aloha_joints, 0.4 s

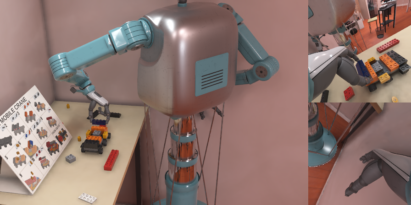R joints -50 14 -4 122 -2 -52 -10, 93 -275 -12, -28 -30 -91, 87 33 -38, 96, tips 15 -12 123, 21 106 124, 4 106 125. L joints 54 58 -90 96 -79 81 84, 238 309 93, -22 22 -95, 71 70 0, 38, tips 16 -10 124, 16 -82 125, 6 -44 63. Torso joints 436. Base. Camera -1194 1030 982, 72 -52 -45, -59 -81 -1
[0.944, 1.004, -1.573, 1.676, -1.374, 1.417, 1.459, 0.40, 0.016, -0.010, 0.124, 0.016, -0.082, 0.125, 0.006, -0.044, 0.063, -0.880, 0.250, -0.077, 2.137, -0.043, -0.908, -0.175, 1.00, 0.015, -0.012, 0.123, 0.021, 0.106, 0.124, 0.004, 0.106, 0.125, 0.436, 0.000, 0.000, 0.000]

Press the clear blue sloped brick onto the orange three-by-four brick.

[0.919, 0.978, -1.579, 1.628, -1.388, 1.387, 1.447, 0.24, 0.017, -0.039, 0.119, 0.018, -0.053, 0.119, 0.006, -0.044, 0.064, -0.880, 0.250, -0.077, 2.137, -0.042, -0.909, -0.175, 1.00, 0.015, -0.012, 0.123, 0.021, 0.106, 0.124, 0.004, 0.106, 0.125, 0.436, 0.000, 0.000, 0.000]
